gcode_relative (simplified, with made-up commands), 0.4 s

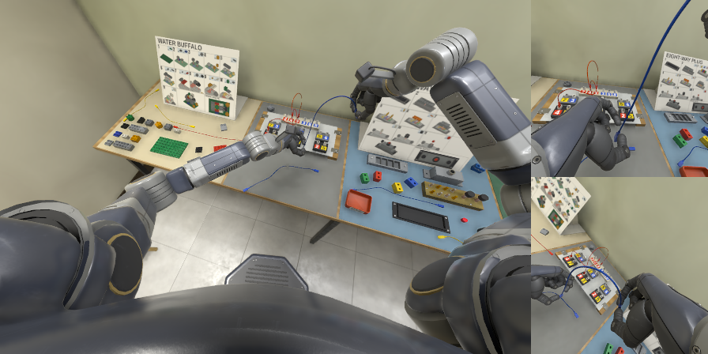R 553 -219 347, -4 3 -100, 99 13 -4, 0, tips 18 34 106, 20 54 109, 6 45 63, -10 43 56, -22 42 51. L 553 -100 176, -1 -74 -67, -100 1 0, 8, tips 18 -30 107, 20 -61 108, 6 -45 64, -10 -42 57, -22 -41 52. Base. Camera 100 5 731, 49 5 -87, 9 -100 0

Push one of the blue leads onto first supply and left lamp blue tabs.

T2 G91 G1 X-0.1 Y1.0 Z-0.2 A0.0 B0.0 C0.0 S12.1
T2 M100 (index) -0.9 -0.2 0.0
T2 M100 (middle) 0.0 0.5 5.4
T2 M100 (ring) 0.0 1.6 4.0
T2 M100 (little) 0.2 0.7 3.9
